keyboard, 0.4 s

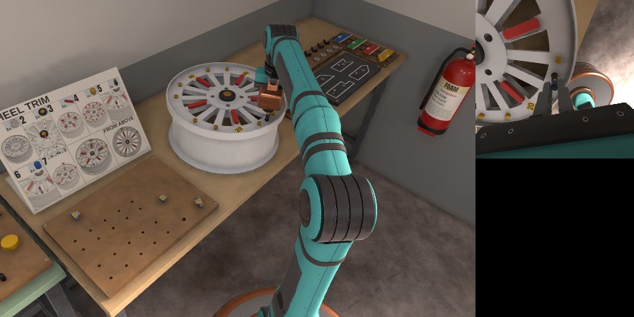R 156 710 972, 0 100 0, 99 0 -17, 12. Base. Camera 919, 6 70 71, 100 -8 0

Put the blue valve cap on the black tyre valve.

> d1 f13 s1 x12
